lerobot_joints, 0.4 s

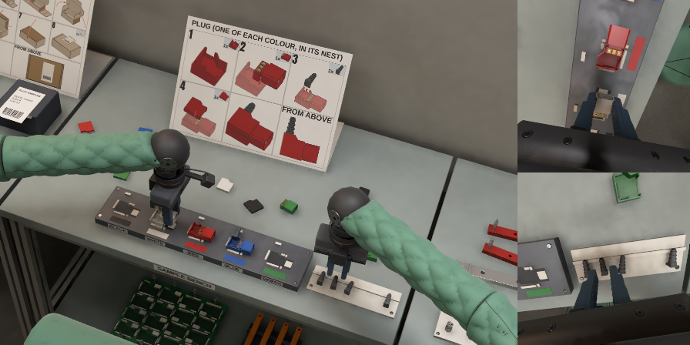R joints 114 52 -108 115 103 -85 56, 692 -229 53, 0 0 -100, 8 -100 0, 20. L joints 98 47 -88 115 98 -95 -22, 692 166 60, 0 0 -100, -100 1 0, 26. Torso joints 463. Base. Camera -426 -402 1532, 65 21 -73, 36 -93 5
{"right_j1.pos": 114.2, "right_j2.pos": 51.8, "right_j3.pos": -107.8, "right_j4.pos": 115.3, "right_j5.pos": 103.4, "right_j6.pos": -84.8, "right_j7.pos": 55.8, "right_grip.pos": 18, "left_j1.pos": 98.4, "left_j2.pos": 47.0, "left_j3.pos": -87.5, "left_j4.pos": 114.5, "left_j5.pos": 98.3, "left_j6.pos": -95.4, "left_j7.pos": -22.4, "left_grip.pos": 24, "t1.pos": 463.4, "forward.pos": 0.0, "left.pos": 0.0, "turn_left.pos": 0.0}

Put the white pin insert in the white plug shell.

{"right_j1.pos": 114.1, "right_j2.pos": 51.8, "right_j3.pos": -107.8, "right_j4.pos": 115.3, "right_j5.pos": 103.4, "right_j6.pos": -84.8, "right_j7.pos": 55.8, "right_grip.pos": 18, "left_j1.pos": 98.2, "left_j2.pos": 47.1, "left_j3.pos": -87.6, "left_j4.pos": 114.5, "left_j5.pos": 98.0, "left_j6.pos": -95.2, "left_j7.pos": -22.6, "left_grip.pos": 13, "t1.pos": 463.4, "forward.pos": 0.0, "left.pos": 0.0, "turn_left.pos": 0.0}
